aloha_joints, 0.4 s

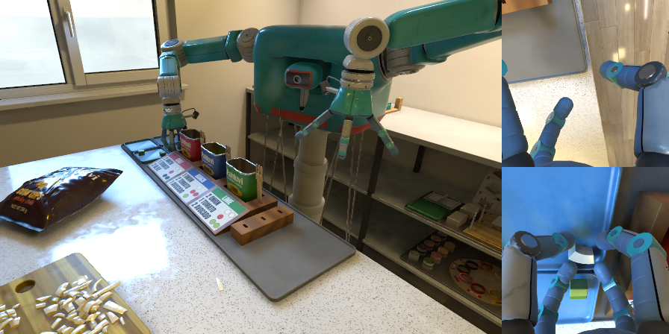R joints 47 75 -63 119 77 -72 17, 371 -324 29, 2 9 -100, 79 60 7, 30, tips 0 -22 123, 22 0 123, 0 21 123, -21 0 123. L joints 102 81 -97 120 -73 74 -102, 391 300 209, 2 -4 -100, -92 -39 0, 40, tips 0 26 123, 95 0 110, 0 -26 123, -96 0 109. Torso joints 544. Base. Camera 976 567 449, -68 -60 -42, -67 74 2
[1.784, 1.416, -1.695, 2.096, -1.280, 1.292, -1.788, 0.31, 0.000, 0.026, 0.123, 0.095, 0.000, 0.110, 0.000, -0.026, 0.123, -0.096, 0.000, 0.109, 0.818, 1.305, -1.104, 2.079, 1.347, -1.250, 0.298, 0.24, 0.000, -0.022, 0.123, 0.022, 0.000, 0.123, 0.000, 0.021, 0.123, -0.021, 0.000, 0.123, 0.544, 0.000, 0.000, 0.000]

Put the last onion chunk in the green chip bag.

[1.784, 1.415, -1.695, 2.095, -1.280, 1.292, -1.788, 0.31, 0.000, 0.027, 0.123, 0.097, 0.000, 0.108, 0.000, -0.027, 0.123, -0.096, 0.000, 0.109, 0.804, 1.311, -1.107, 2.075, 1.341, -1.237, 0.287, 0.24, 0.000, -0.022, 0.123, 0.021, 0.000, 0.123, 0.000, 0.021, 0.123, -0.022, 0.000, 0.123, 0.544, 0.000, 0.000, 0.000]
